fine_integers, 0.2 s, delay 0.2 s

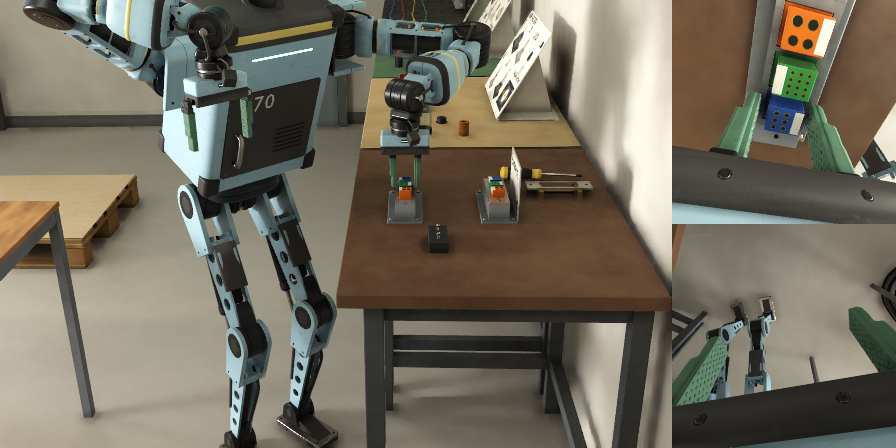R 381 -322 278, 0 0 -100, 0 -100 0, 110. L 375 170 56, 0 1 -100, -70 -72 0, 42. Base. Camera 1717 -1111 758, -72 57 -40, 63 77 -3
38070,-32213,27792,-31414,-1,-6,11000,37462,16987,5645,-29082,11764,51,4194,0,0,0

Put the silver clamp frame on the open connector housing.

38043,-32202,27812,-31414,-1,-12,11000,37442,17116,8704,-29145,11642,64,4194,2,-18,2
